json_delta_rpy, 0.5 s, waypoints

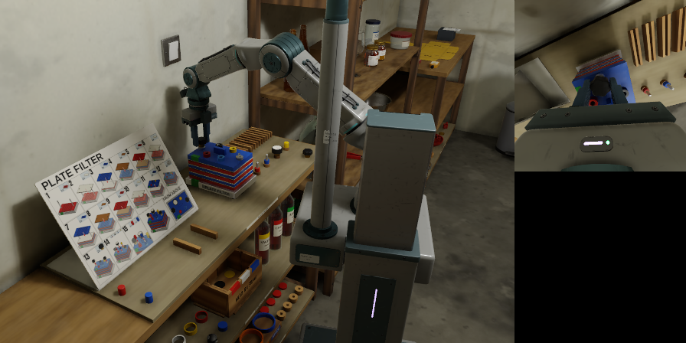R 281 596 159, 1 0 -100, 84 -54 1, 35. Base. Camera -1087 78 833, 85 20 -48, 23 -97 0

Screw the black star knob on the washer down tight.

{"arm": {"position": {"x": -0.2, "y": -1.2, "z": 1.6}, "rotation": {"roll": 0.0, "pitch": 0.6, "yaw": -62.8}, "grip": 0.23}}
